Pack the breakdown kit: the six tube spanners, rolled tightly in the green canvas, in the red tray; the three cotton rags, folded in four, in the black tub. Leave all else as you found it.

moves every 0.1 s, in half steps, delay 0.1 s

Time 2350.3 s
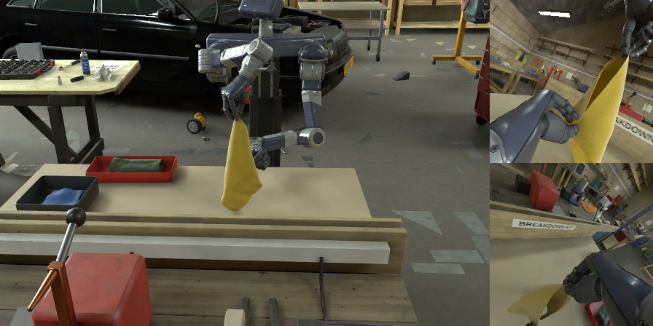C525 R492647640500600500418500443000t514541625i523549625m504551626r490543556l478542551e466616715 L503702657452520414426544551003t515462625i524445626m506443626r490460566l479461559e576713750

Lt500495500i500508499m500506500
Lt500494499m500506499
Lt500493499m500507499
Lt501493497i498502499m500504498r500500499
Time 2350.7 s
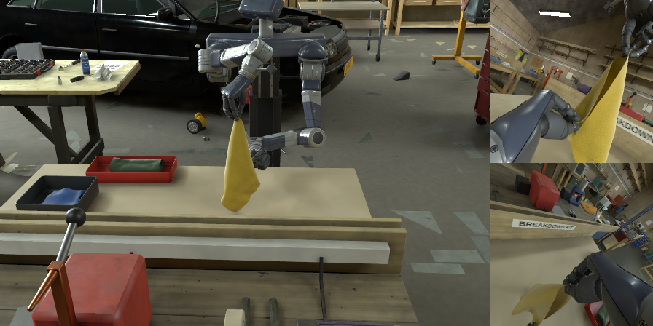C525 R492647640500600500418500443000t514541625i523549625m504551626r490543556l478542551e466616715 L503702657452520414426544551000t514460626i525450625m506449626r490460566l479461559e576713750

Lt502483493i497507497m499508495r500500498l500499498
Lt503473488i496512495m498512492r500500497l501500497
Lt504471487i496514495m498513493r500500497l501500497
Lm498512493r500500497l501499498
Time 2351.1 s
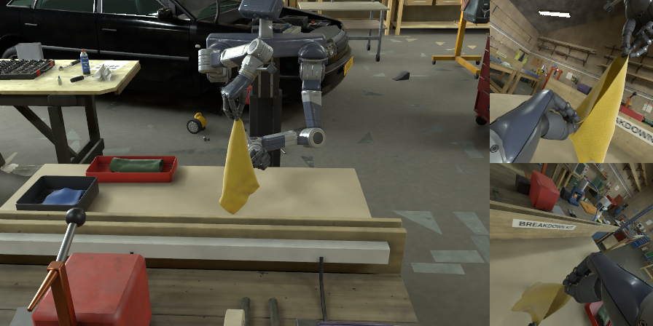C525 R492647640500600500418500443000t514541625i523549625m504551626r490543556l478542551e466616715 L503702657452520414426544551000t514459625i525451625m508451625r490460564l479461557e576713750

Lr500500497l500500498
Lt504472488i494510495r500500497l500500498
Lr500500497l500500498
Lr500500497l500499498
